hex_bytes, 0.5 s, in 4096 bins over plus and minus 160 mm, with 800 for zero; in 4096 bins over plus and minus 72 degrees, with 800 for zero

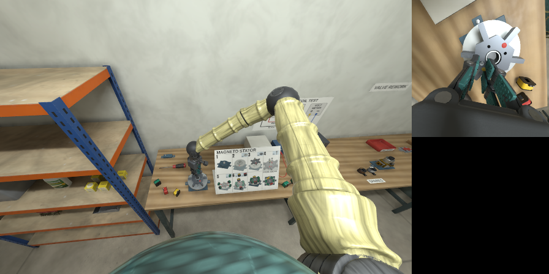R -68 795 538, 0 100 0, -58 0 -81, 16. Base. Camera 880, 0 66 75, 100 0 0

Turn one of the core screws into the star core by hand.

81A7B38187FD800BA7FFD800800800
